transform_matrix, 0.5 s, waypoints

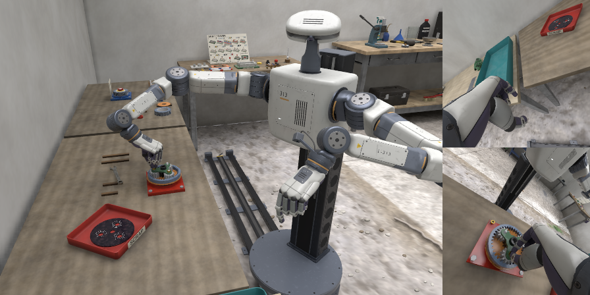R 542 -330 85, -1 -1 -100, -78 62 0, 0, tips 15 39 123, 17 52 124, 7 45 63, -10 42 56, -22 42 51. L 493 277 163, 0 0 -100, -99 17 0, 32, tips 15 -14 124, 15 -79 126, 6 -43 74, -9 -40 66, -21 -39 60. Base. Camera 1109 682 705, -61 -67 -44, -74 67 -1
right matrix: -0.623 -0.782 -0.005 0.542 -0.782 0.623 -0.008 -0.330 0.009 -0.001 -1.000 0.085; gripper: 0.000; thumb: 0.015 0.039 0.123; index: 0.017 0.052 0.124; middle: 0.007 0.045 0.063; ring: -0.010 0.042 0.056; little: -0.022 0.042 0.051
left matrix: -0.172 -0.985 0.001 0.493 -0.985 0.172 -0.003 0.277 0.003 -0.001 -1.000 0.163; gripper: 0.032; thumb: 0.015 -0.014 0.124; index: 0.015 -0.079 0.126; middle: 0.006 -0.043 0.074; ring: -0.009 -0.040 0.066; little: -0.021 -0.039 0.060
base: 0.000 0.000 0.000

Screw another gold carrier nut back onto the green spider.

right matrix: -0.968 0.252 -0.009 0.544 0.252 0.968 -0.004 -0.331 0.008 -0.006 -1.000 0.079; thumb: 0.016 0.045 0.121; index: 0.018 0.047 0.122; middle: 0.007 0.045 0.062; ring: -0.011 0.042 0.056; little: -0.021 0.041 0.051
left matrix: -0.172 -0.985 -0.001 0.495 -0.985 0.172 -0.002 0.276 0.002 0.001 -1.000 0.163; thumb: 0.015 -0.014 0.125; ring: -0.010 -0.040 0.066
